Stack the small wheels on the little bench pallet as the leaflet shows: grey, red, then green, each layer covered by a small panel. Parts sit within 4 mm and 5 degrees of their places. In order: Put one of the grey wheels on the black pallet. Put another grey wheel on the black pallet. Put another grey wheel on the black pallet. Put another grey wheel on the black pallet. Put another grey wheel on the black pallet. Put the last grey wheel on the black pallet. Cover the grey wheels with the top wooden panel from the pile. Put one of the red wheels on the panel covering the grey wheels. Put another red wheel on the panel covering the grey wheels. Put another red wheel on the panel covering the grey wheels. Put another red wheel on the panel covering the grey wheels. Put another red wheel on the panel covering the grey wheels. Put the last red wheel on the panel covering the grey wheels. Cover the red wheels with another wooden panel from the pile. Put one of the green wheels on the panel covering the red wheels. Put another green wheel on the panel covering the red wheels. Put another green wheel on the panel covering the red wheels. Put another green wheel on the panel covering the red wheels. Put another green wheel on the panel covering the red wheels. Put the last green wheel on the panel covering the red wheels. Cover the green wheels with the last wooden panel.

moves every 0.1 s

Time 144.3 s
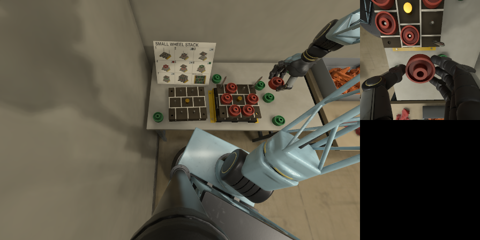C571 R641650361501600500508500600068t500454676i530534677m500546678r470536678e591510286

R453485519500502501500
R453493518500503500500
R454503518500503500500
R462519515500503501500
R472534511500503501500
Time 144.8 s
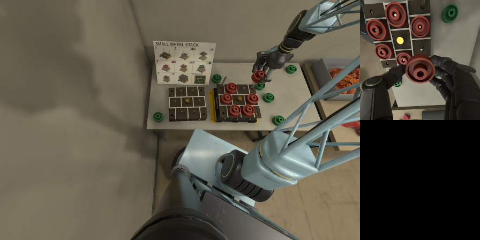C571 R617651371501600500513500599068t500454676i530534677m500546678r470536678e582509289

R484542506500503500500
R493542502500503500500
R498532500
R500521499501501500500
R500509499
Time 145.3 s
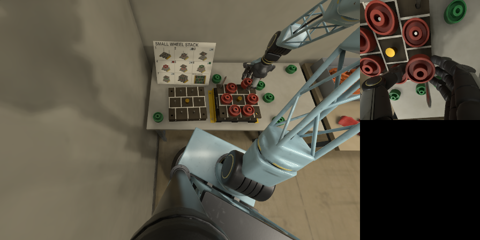C571 R612670373500600499517501599068t500454676i530534677m500546678r470536678e584516301

hold
hold
hold
R500504499
R499510499500500499500i500493499m500481497
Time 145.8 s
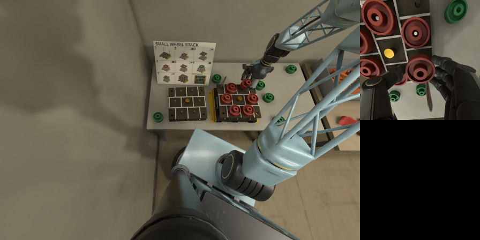C571 R612672373501600500517500599068t500454676i530534677m500546678r470536678e585516302

R500514499
R500515500
R500515499
R500512499
R500508499
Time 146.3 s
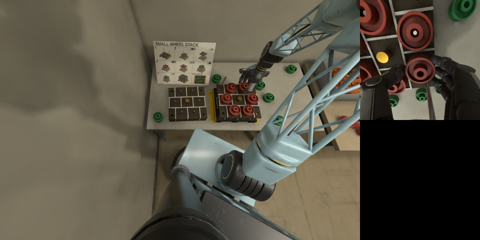C571 R612681372501600500517500599068t500454676i530534677m500546678r470536678e586520307

R500504500
hold
hold
R500498499
hold
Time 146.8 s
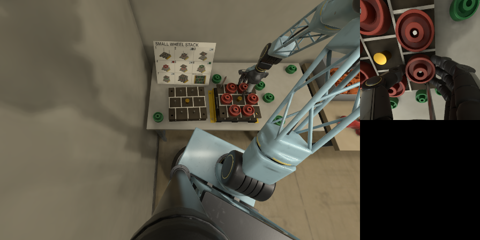C571 R612683372501600500517500599068t500454676i530534677m500546678r470536678e587521308

R500500499t500517497i500495499m500485498r500492498
Rt500506500i500498500m500495500r500497500
R500500500t500499500i500501500m500501500r500501500
hold
Ri500501500m500501500r500501500
Rt500500499i500501500m500501500r500501500
Rt500498500i500503500m500503500r500503500
Rt500493500i500510500m500507500r500510500
